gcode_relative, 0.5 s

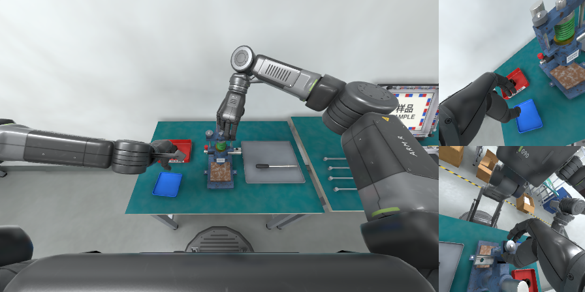R 430 -48 1056, -1 1 -100, -93 37 1, 30, tips 15 24 125, 24 69 125, 6 69 125, -10 40 66, -21 39 60. L 359 185 971, 0 0 -100, -100 0 0, 32, tips 15 -23 124, 24 -70 125, 7 -70 125, -10 -40 66, -21 -39 59. Base. Head 0 52. Camera 71 1 1444, 61 0 -79, 0 -100 0

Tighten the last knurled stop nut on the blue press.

T1 G91 G1 X-0.4 Y1.5 Z0.3 A0.0 B0.2 C56.6 S30.1
T2 G91 G1 X-0.2 Y0.3 Z0.0 A0.0 B0.0 C0.0 S32.1
